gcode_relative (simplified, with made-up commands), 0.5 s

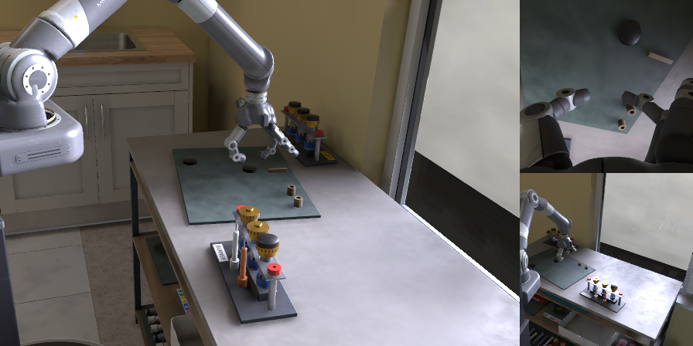R 667 -53 96, 1 -1 -100, 99 -16 1, 50, tips 0 -38 161, 30 123 158, 0 36 162, -30 123 159. Base. Camera -284 -1272 759, 57 71 -42, 80 -60 6

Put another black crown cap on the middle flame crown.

G91 G1 X54.1 Y81.9 Z-26.9 A0.0 B0.0 C4.3 S50.8
